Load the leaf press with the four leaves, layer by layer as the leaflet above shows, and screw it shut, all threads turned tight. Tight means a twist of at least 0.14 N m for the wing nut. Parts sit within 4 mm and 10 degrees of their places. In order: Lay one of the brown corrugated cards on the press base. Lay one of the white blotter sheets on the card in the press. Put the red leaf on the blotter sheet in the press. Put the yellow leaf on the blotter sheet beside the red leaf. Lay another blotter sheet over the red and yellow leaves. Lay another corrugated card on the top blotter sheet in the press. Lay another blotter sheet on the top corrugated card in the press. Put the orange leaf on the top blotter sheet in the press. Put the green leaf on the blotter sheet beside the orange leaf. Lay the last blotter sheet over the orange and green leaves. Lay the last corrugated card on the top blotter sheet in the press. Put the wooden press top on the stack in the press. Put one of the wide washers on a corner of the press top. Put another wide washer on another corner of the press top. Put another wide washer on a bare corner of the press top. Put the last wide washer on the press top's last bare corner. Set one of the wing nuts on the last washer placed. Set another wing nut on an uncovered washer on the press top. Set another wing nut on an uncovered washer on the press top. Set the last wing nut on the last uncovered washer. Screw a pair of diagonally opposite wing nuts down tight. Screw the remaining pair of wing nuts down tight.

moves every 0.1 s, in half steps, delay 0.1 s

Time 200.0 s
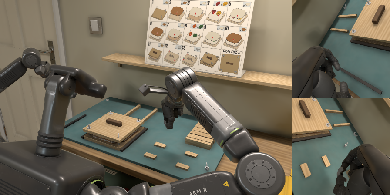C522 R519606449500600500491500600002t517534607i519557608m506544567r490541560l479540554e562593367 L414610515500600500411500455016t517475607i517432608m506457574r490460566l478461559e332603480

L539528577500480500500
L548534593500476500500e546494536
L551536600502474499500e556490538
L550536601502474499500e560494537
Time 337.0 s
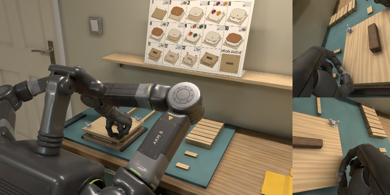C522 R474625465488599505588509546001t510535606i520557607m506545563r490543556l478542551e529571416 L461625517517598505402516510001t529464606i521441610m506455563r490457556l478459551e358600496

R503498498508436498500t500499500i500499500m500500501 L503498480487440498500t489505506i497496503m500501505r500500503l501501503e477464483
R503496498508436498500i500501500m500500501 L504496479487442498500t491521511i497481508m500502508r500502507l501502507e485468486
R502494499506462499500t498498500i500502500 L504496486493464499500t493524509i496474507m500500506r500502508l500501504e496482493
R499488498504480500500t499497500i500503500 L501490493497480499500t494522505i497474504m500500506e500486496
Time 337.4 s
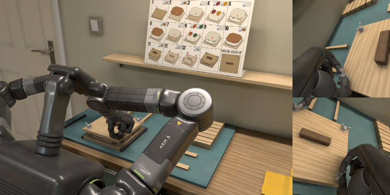C522 R475625465487599505566505575002t511534606i520557608m506545564r490543556l478542551e537575411 L462624515517598504405518475016t519474614i517429616m506457569r490459561l479460556e355594493

R499482498503480498500t501496500i500505500m500500501r500500501l500500501 L496490497496482500500t495520502i498489501m500500505r500501503l500500502
R505472497503476498500t503492501i499510500m500499505r500499502l501498503 L493482499496478500500t496518501i500499500
R513468495503474496500t504488500i498514500m500498507r501497504l500499503 L486476496497476502500t497512500m500500501
R531460490503470496500t502486503i496516502m500499507r501497504l501498505 L472466491497478504500t498501500l501500501
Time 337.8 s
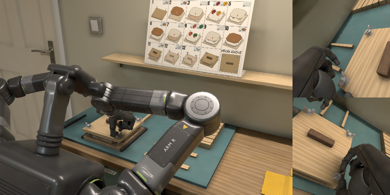C522 R475621465488599505553502585013t512527607i519566608m506544567r490542558l478540553e541576407 L461621515516599504410517461048t514498617i515414618m506456575r490460566l478460558e354591491

R552452482501468493500t500484510i497517510m500500505r500498504l500499503 L449460487497482506500t501494500
R574446477500466491500t500490509i498509509m500500503r500500502l500500503 L428456483496488509500t503493500l500501501
R586440474500464488500i499506506m500500502r500500502l500500502 L412452478497492511500t502495500
R588440473499464489500t500498502r500500502 L405452478497492511500
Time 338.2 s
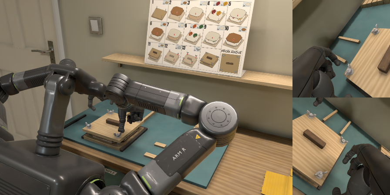C522 R487611462492600503532500595039t514510616i515584617m506544573r490540563l478540557e551580394 L449614512511599503414512450043t515493617i515414618m506456574r490460566l479461559e346589486

R585444475498466488500t501499501r500500502l501500501 L405452478497492511500e460516479
R571454479499472489500r500500502l501500501e523516451 L408454479495494512500e469524485
R551466485498480492500 L411456481495494512500e472520486
R528478489500488496500r500501501 L427460484497496511500e479508487
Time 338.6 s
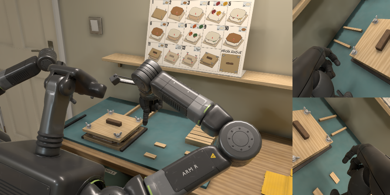C522 R504601458499600501510499599041t515509617i515586618m506544574r490540565l479539559e556584383 L429604508504600501416504445042t515492617i515414618m506456574r490460566l478461560e337593482

Rl500500501 L449472487498498508500e489504492
L473484492498498505500e497504499
R500500500 L489494497
hold
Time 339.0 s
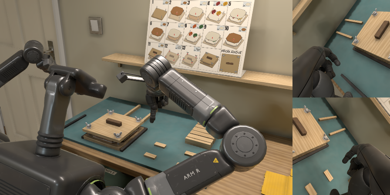C522 R506599457500600501507499600041t515509617i515586618m506544574r490540566l479539560e557584382 L420599506500600500418500443042t515492617i515414618m506456574r490460566l478461560e335594481

hold
hold
hold
hold
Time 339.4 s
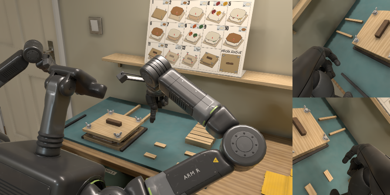C522 R506599457500600501507499600041t515509617i515586618m506544574r490540566l479539560e557584382 L420600506499600500418500443042t515492617i515414618m506456574r490460566l478461560e335594481

L501496497
hold
hold
hold
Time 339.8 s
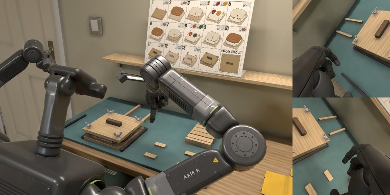C522 R506599457500600501507499600041t515509617i515586618m506544574r490540566l479539560e557584382 L420599506499600500418500443042t515492617i515414618m506456574r490460566l478461560e335594481

done
